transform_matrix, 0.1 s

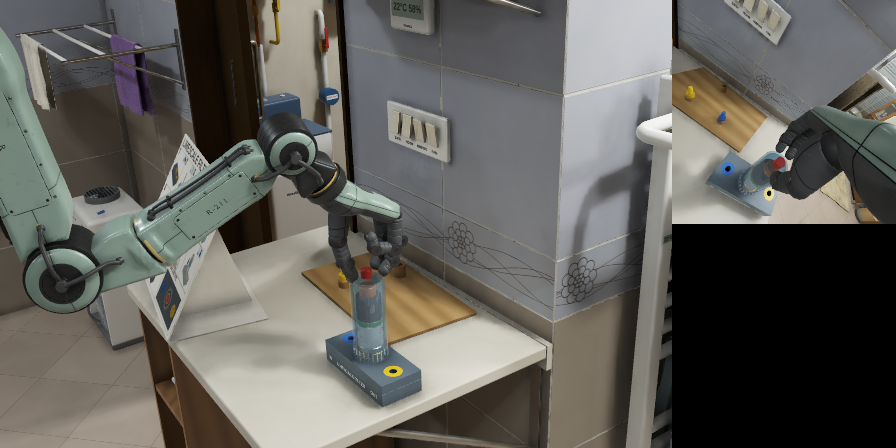R 562 -91 202, 0 0 -100, 100 1 0, 31, tips 19 31 149, 31 81 150, 8 81 150, -14 49 78. Base. Camera 6 -1056 753, 43 81 -39, 87 -49 -7
matrix: -0.006 1.000 0.000 0.562 1.000 0.006 0.001 -0.091 0.001 0.000 -1.000 0.202; gripper: 0.031; thumb: 0.019 0.031 0.149; index: 0.031 0.081 0.150; middle: 0.008 0.081 0.150; ring: -0.014 0.049 0.078
base: 0.000 0.000 0.000

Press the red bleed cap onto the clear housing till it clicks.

middle: 0.008 0.082 0.150; ring: -0.014 0.048 0.079
